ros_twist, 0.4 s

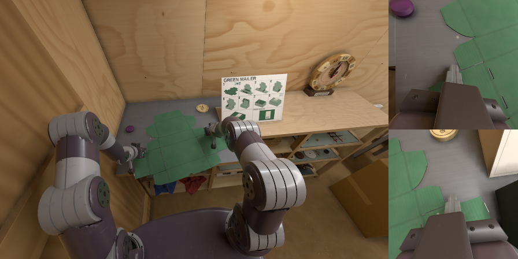R 603 -225 918, 64 -2 -77, -3 -100 0, 0. L 534 179 918, 59 -23 -78, -35 -94 1, 0. Base. Camera 21 -15 1619, 65 -13 -75, -19 -98 0

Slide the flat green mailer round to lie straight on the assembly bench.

right_twist: {linear: {x: -0.123, y: -0.014, z: 0.000}, angular: {x: 0.00, y: 0.00, z: 0.00}}
right_gripper: {position: 0.000}
left_twist: {linear: {x: -0.008, y: -0.008, z: 0.000}, angular: {x: 0.00, y: 0.00, z: 0.00}}
left_gripper: {position: 0.000}
cmd_vel: {linear: {x: 0.000, y: 0.000}, angular: {z: 0.000}}
